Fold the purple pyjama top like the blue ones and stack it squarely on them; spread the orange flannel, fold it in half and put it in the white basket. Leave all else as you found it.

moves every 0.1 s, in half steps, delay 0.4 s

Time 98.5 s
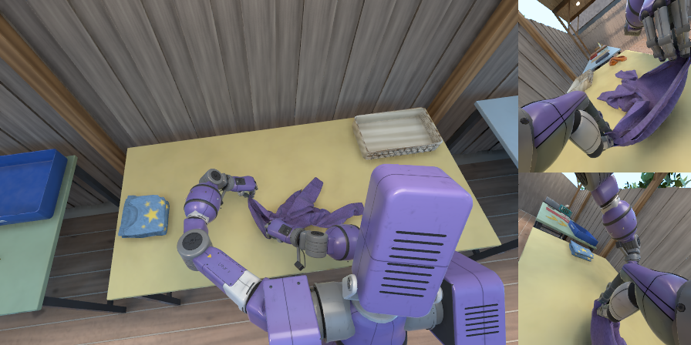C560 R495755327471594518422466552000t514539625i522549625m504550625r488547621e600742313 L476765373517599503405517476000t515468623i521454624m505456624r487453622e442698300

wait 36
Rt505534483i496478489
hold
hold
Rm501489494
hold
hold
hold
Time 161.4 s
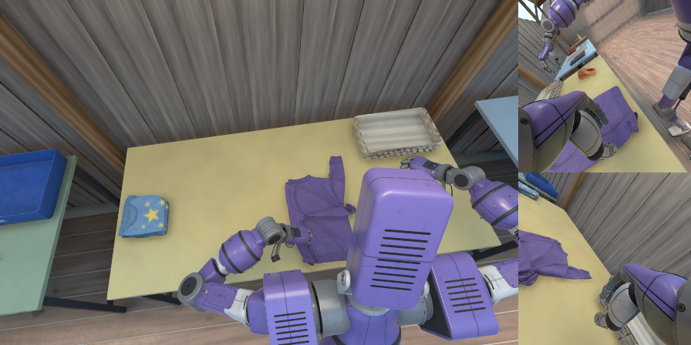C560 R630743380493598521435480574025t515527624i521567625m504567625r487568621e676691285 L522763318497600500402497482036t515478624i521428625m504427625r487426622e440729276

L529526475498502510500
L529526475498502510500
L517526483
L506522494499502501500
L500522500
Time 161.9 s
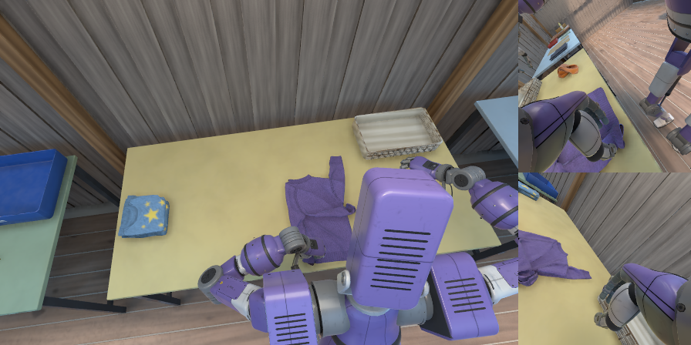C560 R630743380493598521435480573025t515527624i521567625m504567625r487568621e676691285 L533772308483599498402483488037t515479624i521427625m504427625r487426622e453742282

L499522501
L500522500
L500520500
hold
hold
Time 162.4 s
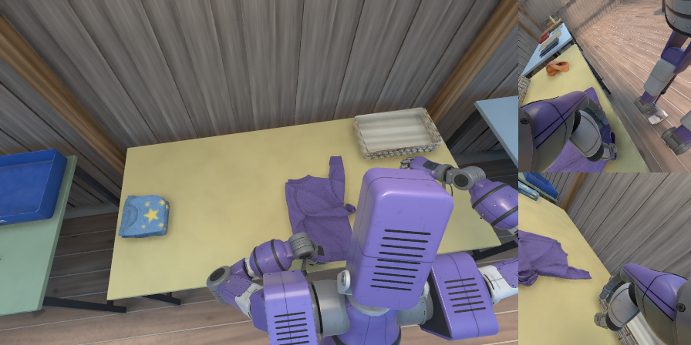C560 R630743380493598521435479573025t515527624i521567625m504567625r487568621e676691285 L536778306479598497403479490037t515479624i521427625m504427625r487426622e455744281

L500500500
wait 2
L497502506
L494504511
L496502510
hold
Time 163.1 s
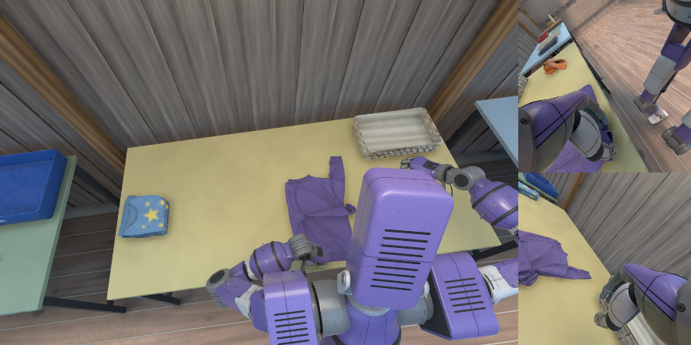C560 R630743380493598521435479573025t515527624i521567625m504567625r487568621e676691285 L536782306480598497403479490037t515479624i521427625m504427625r487426622e455745280

L500500500
hold
Lt500498500i500503500m500503500r500504500
Lt500496500i500505500m500505500r500506500
Li500505500r500506500
Lt500496500i500505500m500505500r500506500
Li500505500m500505500r500506500
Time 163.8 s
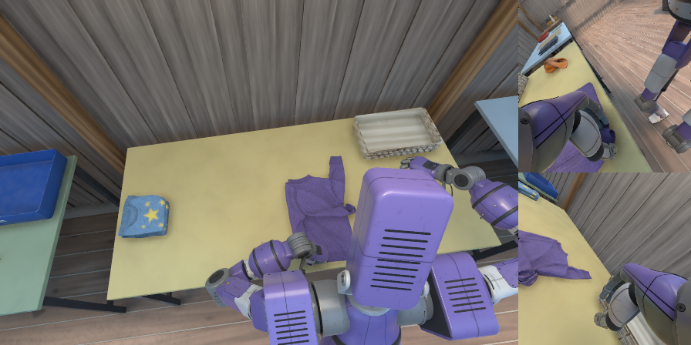C560 R630743380493598521435479573025t515527624i521567625m504567625r487568621e676691285 L535782307480598497403479490037t515479624i521427625m504427625r487426622e455744280

Lt500497500i500505500m500505500r500506500
Lt499497500i500505500m500505500r500506500
Lt499497500i500505500m500505500r500506500
Lt500496500i500505500m500505500r500506500
Lt500496500i500506500m500505500r500506499
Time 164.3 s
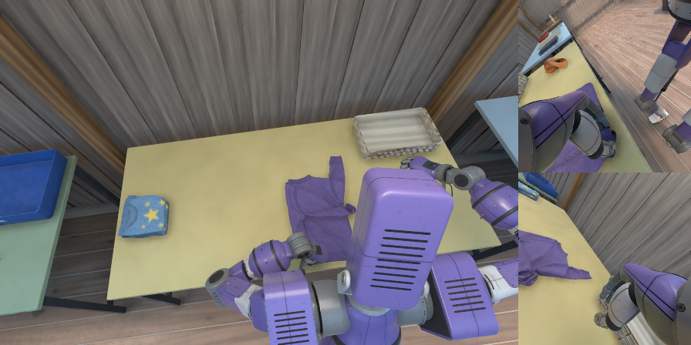C560 R630743380493598521435479573025t515527624i521567625m504567625r487568621e676691285 L535782307480598497403479490025t516474624i521434625m504434625r487435622e455744280

Lt500496500i500506500m500505500r500506499
Lt500496500i500506500m500505500r500506500
Lt500496500i500506500m500505500r500505500
Lt500496500i500506499m500505500r500505500
Lt500495500i500506498m500506499
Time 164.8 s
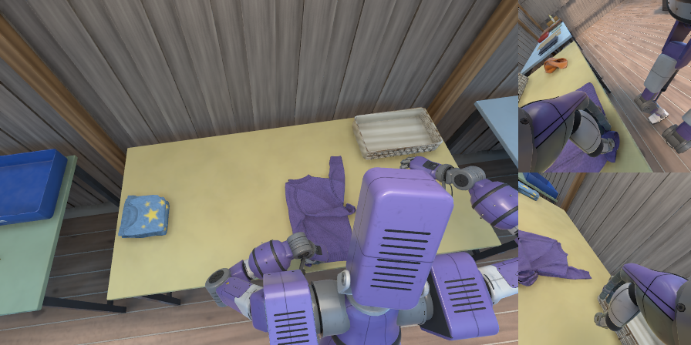C560 R630743380493598521435479573025t515527624i521567625m504567625r487568621e676691285 L535782307480598497403479490013t515470624i521442626m504442625r487444622e455744280

Lt500495500m500506499
Lt500494500m500505500
Lt500493499
Lt500494499
Lt501485494i499508497m501504497
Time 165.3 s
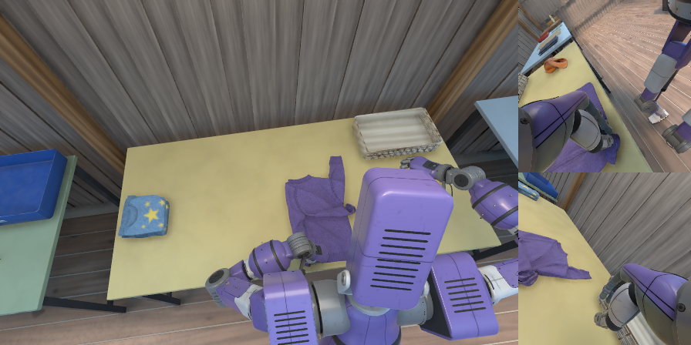C560 R630743380493598521435479573025t515527624i521567625m504567625r487568621e676691285 L535782307480598497403479490000t515465624i521450625m504449626r487452622e455744280

Lt503473488i498515493m501508495
Lt504464481i497521490m501510493
Lt504464482m501509495
hold
hold
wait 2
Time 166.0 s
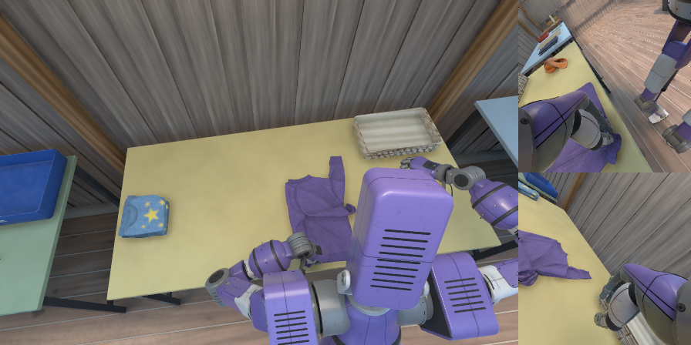C560 R630743380493598521435479573025t515527624i521567625m504567625r487568621e676691285 L535782307480598497403479490000t516463625i522449626m505454624r487453621e455744280

L494492500501500496500
L489482500502500493500
L486480500500500492500
L484482498502500490500
L477488500502500484500
L470494498500500480500
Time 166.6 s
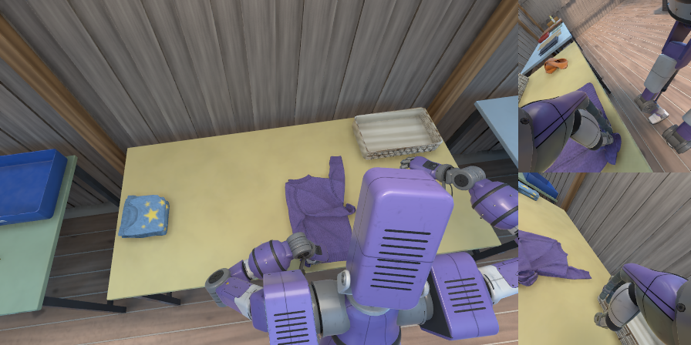C560 R630743380493598521435479573025t515527624i521567625m504567625r487568621e676691285 L534782307481598498402480490000t515463625i522449626m503456624r487453621e454744279

L468498498502500479500
L468498498502500479500
L468498498502500479500
L468498498502500479500
L469504497503500480500
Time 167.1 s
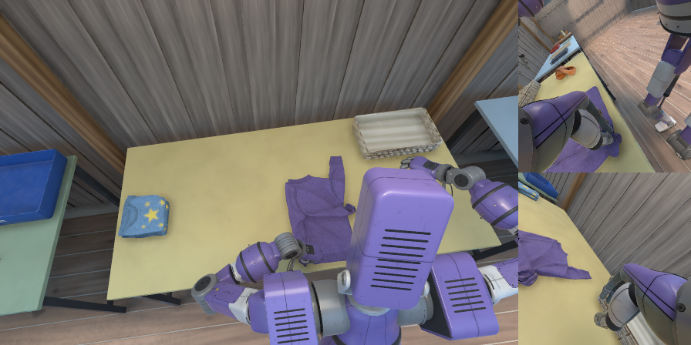C560 R630743380493598521435479573025t515527624i521567625m504567625r487568621e676691285 L529778307493600499401493489000t515463625i522449626m503455624r487453621e444736273

L472510497502498482500
L475514497500500483500
L473512498502500484500
L472512497502500484500
L473514498502500484500
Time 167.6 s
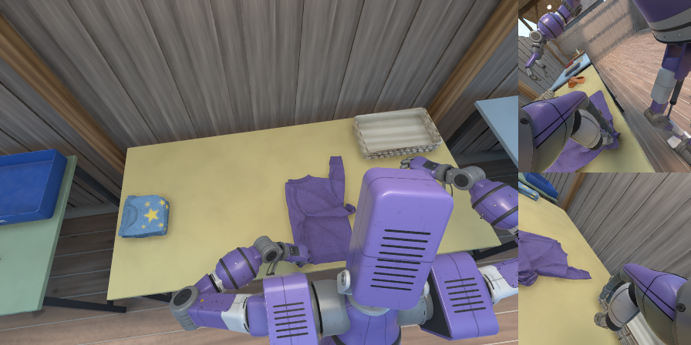C560 R630743380493598521435479573025t515527624i521567625m504567625r487568621e676691285 L522777306512599501401512490000t515463625i522449626m503455624r487453621e434722263

L473514498502500484500
L475512497502500484500
L484506498502498490500
hold
hold
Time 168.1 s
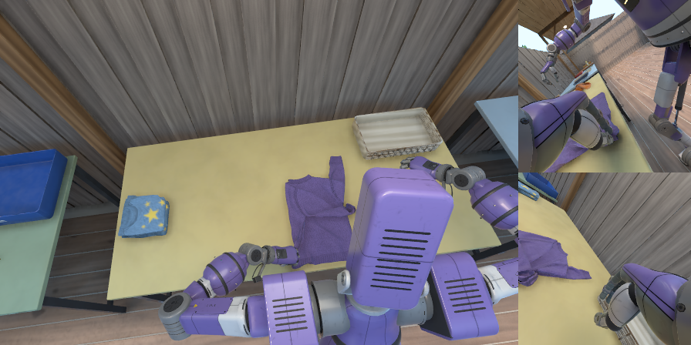C560 R630743380493598521435479573025t515527624i521567625m504567625r487568621e676691285 L515781306527596502404527490000t515463625i522449626m503455624r487453621e430714258

L500502500
hold
L500500500
hold
hold
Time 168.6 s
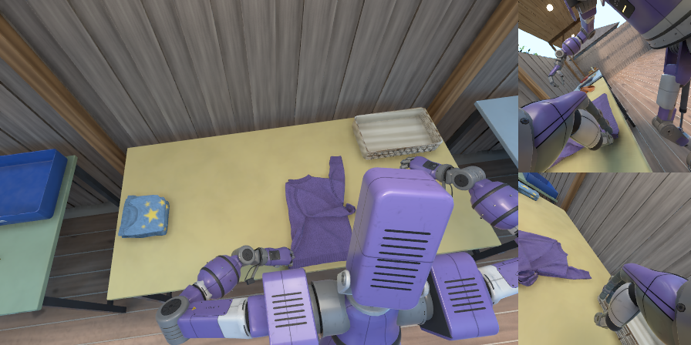C560 R630743380493598521435479573025t515527624i521567625m504567625r487568621e676691285 L512782306534594503407534489000t515463625i522449626m503455625r487453621e430712255

L508490500500502508500
L518482502498502516500
L524476502498500518500
L524478502498500518500
L525484500498500518500
L530492502497500520500
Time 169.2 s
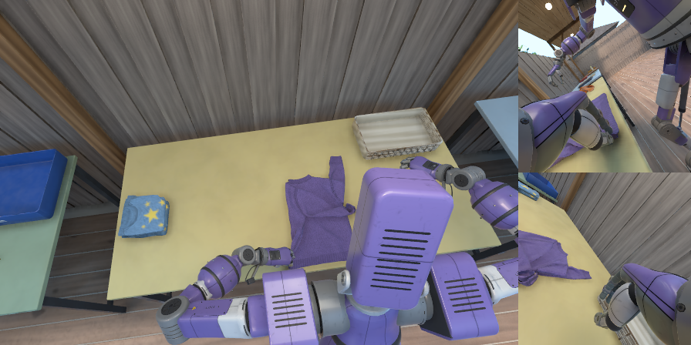C560 R630743380493598521435479573025t515527624i521567625m504567625r487568621e676691285 L512782306532595503406532490000t515463625i522449626m503455624r487453621e430712256

L531496503497500523500
L531498503498500524500
L531498503498500524500
L531498503497500523500
L530504505497498523500
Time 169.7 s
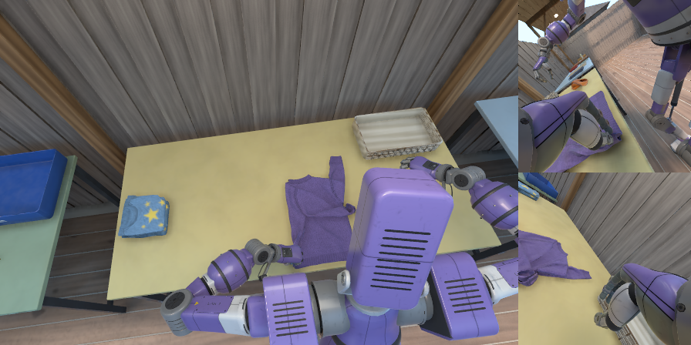C560 R630743380493598521435480573025t515527624i521567625m504567625r487568621e676691285 L519777306514599501402514490000t515463625i521449626m503455624r487453621e431717261

L531512503498500524500e549550550
L532516502498500524500e554548553
L531516503497500523500
L531516503497500523500
L530514502498500521500
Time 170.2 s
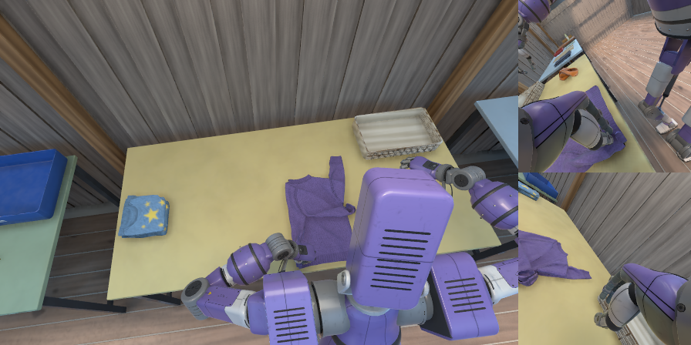C560 R630743380493598521435480573025t515527624i521567625m504567625r487568621e676691285 L526777307493600499401493489000t515463625i521450626m503455624r487453621e441732271

L520510500500500514500
hold
hold
hold
hold
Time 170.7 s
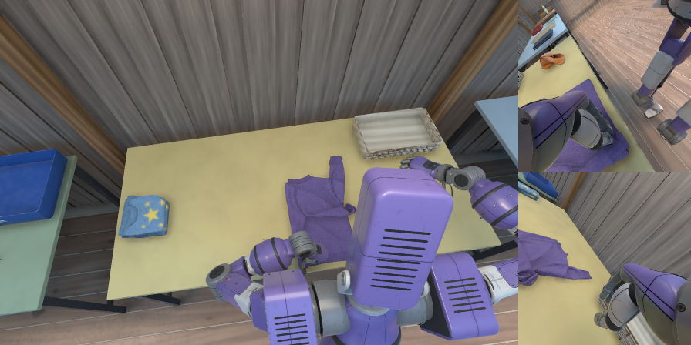C560 R630743380493598521435480574025t515527624i521567625m504567625r487568621e676691285 L533782307472596496405471489000t515463625i521450625m503455624r487453621e456744284

Lt503473488i498512494m501502497r500496501
Lt501492496i499496499m501489501r500489501
Lt500506499i500487501m500485501r500488500
Lt501509500i501484501m500486501r500487499
Lt500513501i501487500m501487500
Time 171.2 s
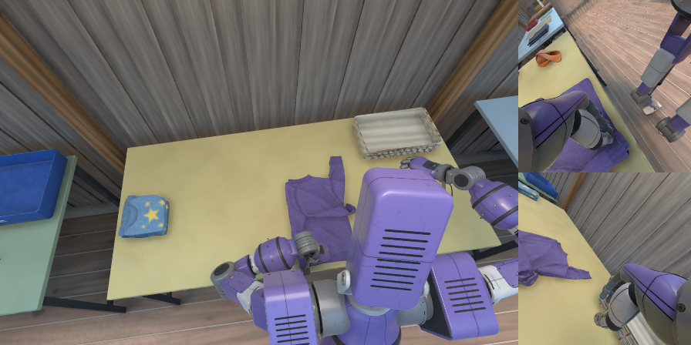C560 R630743380493598521435479573025t515527624i521567625m504567625r487568621e676691285 L534782308469595497406469489000t515464625i521450625m503455624r487453621e458745285

Lt500506500i500495499m501493500r500494500
Lt500502500i500500499
Lt500499500i500502500
hold
hold
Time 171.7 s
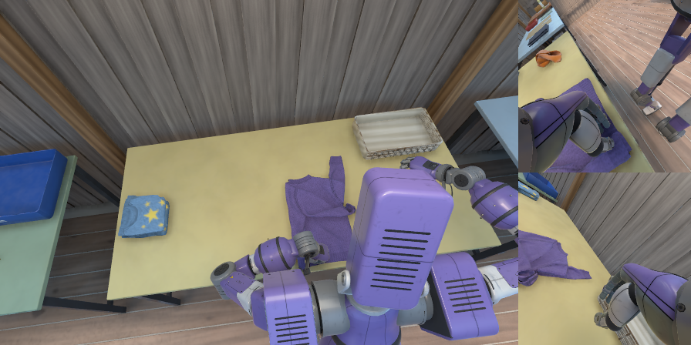C560 R630743380493598521435479573025t515527624i521567625m504567625r487568621e676691285 L534782307469595497405469489021t515471624i521434626m504437625r487437621e458745285

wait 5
L503494500
L504490501
L507488502
L507488502
L507488502
L504486501
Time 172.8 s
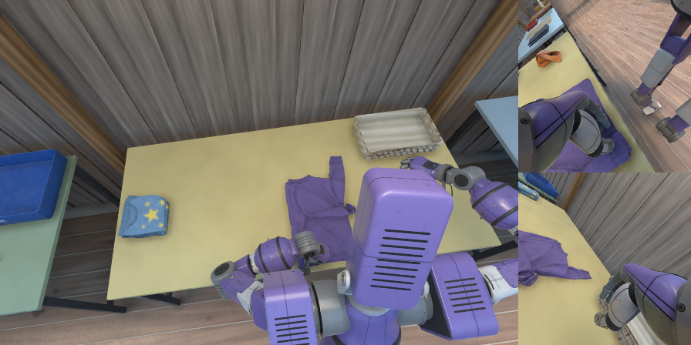C560 R630743380493598521435479573025t515527624i521567625m504567625r487568621e676691285 L534781307469595497405469489021t515471624i521435625m504435625r487435622e458745286

L498480507500500494500
L494472514500500489500
L493468515500500486500
L486468517502500484500
L461472523505496482500
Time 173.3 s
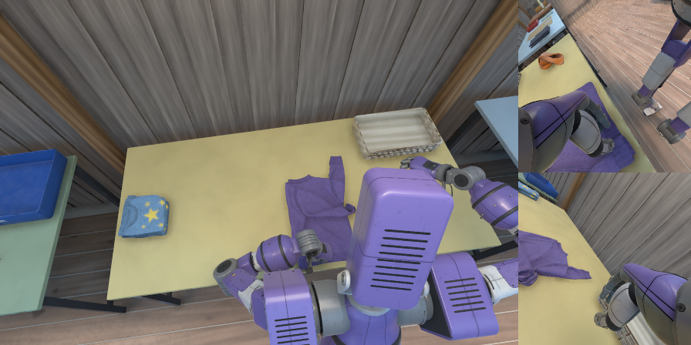C560 R630743380493598521435479573025t515527624i521567625m504567625r487568621e676691285 L536777308471596497405471489021t515471624i521435625m504435625r487435622e460745288

L432476530505492479500
L417478532505492476500
L416478534503492475500
L414478535503490475500
L417478535505490476500
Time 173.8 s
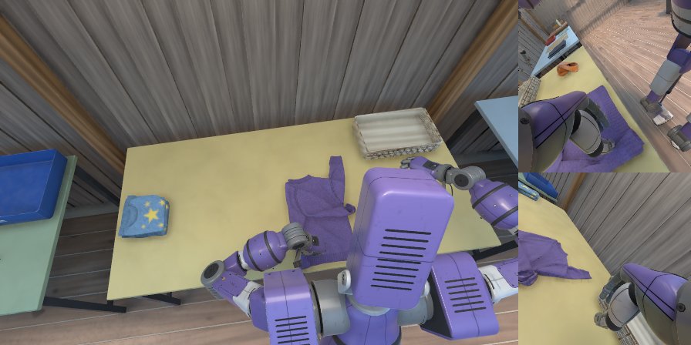C560 R630743380493598521435479573025t515527624i521567625m504567625r487568621e676691285 L528769314487599499402486486021t515471624i521435625m504435625r487435622e447736282

L419480534505490476500
L419480534505490476500
L416480534506490475500
L423480532506492477500
L453488520503494486500
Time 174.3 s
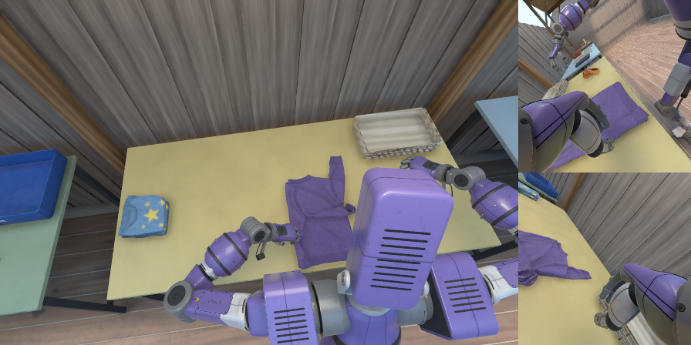C560 R630743380493597521435479573025t515527624i521567625m504567625r487568621e676691285 L509763323508600502403508479021t515471624i521435625m504435625r487435622e432717267

hold
hold
L501500499
R497502500500502500500t500499500i500501500m500501500r500501500
R482510495497512500500
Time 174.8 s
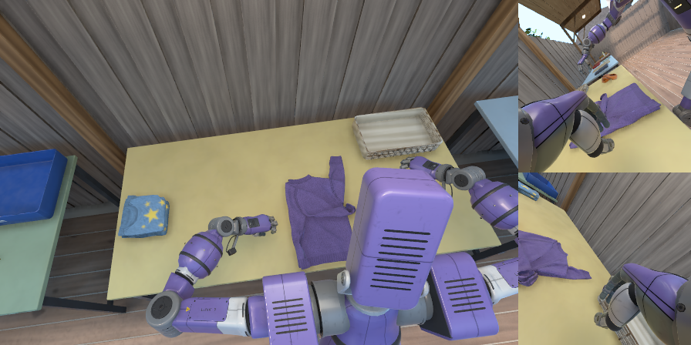C560 R630743380493598521435479573025t515527624i521567625m504567625r487568621e676691285 L492759330525596507408526473021t515471624i521435625m504435625r487435622e427702259

R466520491494524500500
R456524489493530501500
R455524491494532503500
R455522491494532503500e491548511
R458522491493532501500e486558517
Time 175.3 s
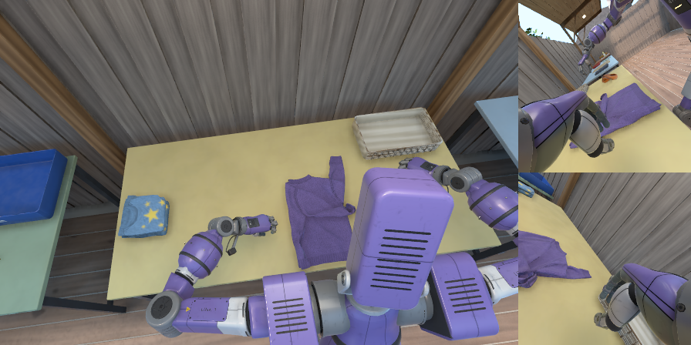C560 R628745379494598520440481578027t515526624i521568625m504568625r487568621e676691285 L492759330525597507407526473021t515471624i521435625m504435625r487435622e427702259

R458522491493534501500e478570521
R458524491494532500500e473572524
R458524491494532500500
R458524491493532501500
R458522491494532503500
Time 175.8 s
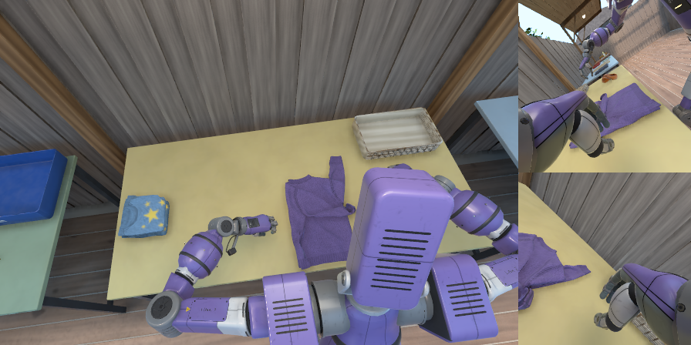C560 R616751376498599515466485593027t515526624i521568625m504568625r487568621e674703288 L492759330525597507407526473021t515471624i521435625m504435625r487435622e427702259

R456524489493530501500
R456524489493530501500
R455524491493532501500
R456524492493532501500
R458524491494530500500
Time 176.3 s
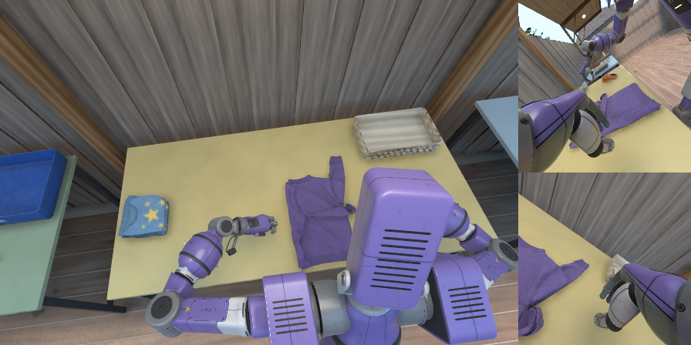C560 R605757373500600509496491599027t515526624i521568625m504568625r487568621e664722295 L492759330525597507407526473021t515471624i521435625m504435625r487435622e427702259

R459524489494530500500
R459526489492530500500
R466536491487526504500
R475548494484520507500
R480556494484518507500
